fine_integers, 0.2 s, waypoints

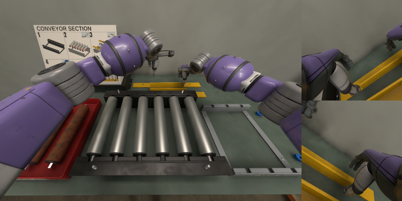R 728 -201 62, 13 0 -99, 99 1 13, 55, tips 15 12 124, 24 81 126, 6 82 126, -10 40 66. L 707 -21 137, 10 -1 -99, -99 5 -10, 54, tips 15 -12 124, 24 -82 126, 6 -82 125, -10 -40 66. Base. Head 0 47. Camera 184 0 447, 68 0 -73, 0 -100 0
72805,-20112,6244,21408,21597,1429,5490,1452,1165,12431,2403,8136,12562,603,8174,12553,-1024,4047,6591,70708,-2142,13747,-21143,22245,-1198,5420,1517,-1239,12410,2410,-8161,12564,614,-8158,12547,-981,-4015,6610,0,0,0,-10,8206

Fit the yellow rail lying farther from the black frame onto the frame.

72789,-20127,6255,21402,21598,1422,5526,1459,1099,12430,2403,8148,12560,627,8226,12506,-1016,4052,6538,72510,-1999,10166,-21516,21491,-1514,5412,1510,-1157,12392,2410,-8196,12491,612,-8164,12570,-982,-4010,6545,-8,-11,-4,-9,8199
